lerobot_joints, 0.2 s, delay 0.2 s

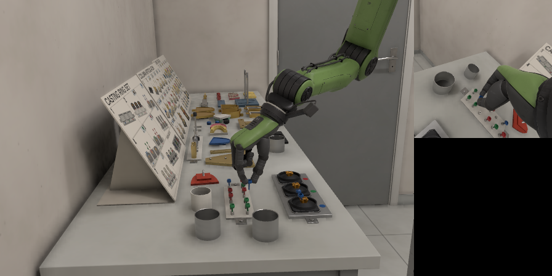R joints -13 20 102 -53 35, 426 -304 81, 6 1 -100, 92 -39 5, 0, tips 15 37 124, 16 58 125, 6 44 68, -10 41 60. Torso joints 928. Base. Camera 985 229 406, -61 -74 -28, -76 65 -4
{"j1.pos": -12.6, "j2.pos": 20.5, "j3.pos": 102.1, "j4.pos": -53.2, "j5.pos": 34.5, "grip.pos": 0, "thumb_x.pos": 15.2, "thumb_y.pos": 37.4, "thumb_z.pos": 124.0, "index_x.pos": 16.0, "index_y.pos": 58.1, "index_z.pos": 125.0, "middle_x.pos": 6.4, "middle_y.pos": 43.7, "middle_z.pos": 68.0, "ring_x.pos": -10.1, "ring_y.pos": 40.5, "ring_z.pos": 59.8, "t1.pos": 928.4, "forward.pos": 0.0, "left.pos": 0.0, "turn_left.pos": 0.0}

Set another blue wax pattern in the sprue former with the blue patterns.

{"j1.pos": -22.4, "j2.pos": 12.3, "j3.pos": 114.5, "j4.pos": -52.6, "j5.pos": 7.3, "grip.pos": 1, "thumb_x.pos": 15.3, "thumb_y.pos": 42.3, "thumb_z.pos": 122.9, "index_x.pos": 16.1, "index_y.pos": 53.3, "index_z.pos": 123.8, "middle_x.pos": 6.4, "middle_y.pos": 43.7, "middle_z.pos": 65.4, "ring_x.pos": -10.1, "ring_y.pos": 41.0, "ring_z.pos": 58.6, "t1.pos": 928.3, "forward.pos": 0.0, "left.pos": 0.0, "turn_left.pos": 0.0}
